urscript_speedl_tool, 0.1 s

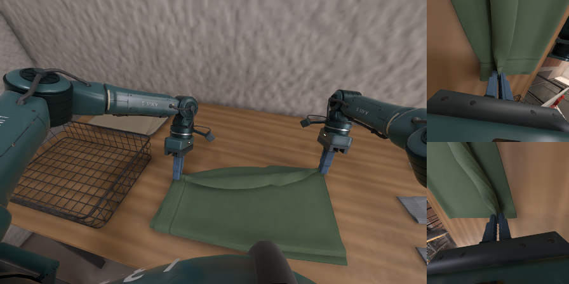R 345 460 370, -12 90 -42, 23 44 87, 6. L -111 465 351, -14 84 -52, -21 -54 -82, 5. Base. Head 14 43. Camera 1299, 0 68 73, 100 0 0

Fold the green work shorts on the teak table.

speedl(in_tool([-0.004, 0.001, -0.003, 0.04, -0.01, 0.00]), a=5) # right
rq_move(231) # right
speedl(in_tool([0.001, 0.003, -0.003, 0.00, 0.02, -0.04]), a=5) # left
rq_move(231) # left
set_base([0.000, 0.000, 0.00])
set_head([0.00, 0.00])
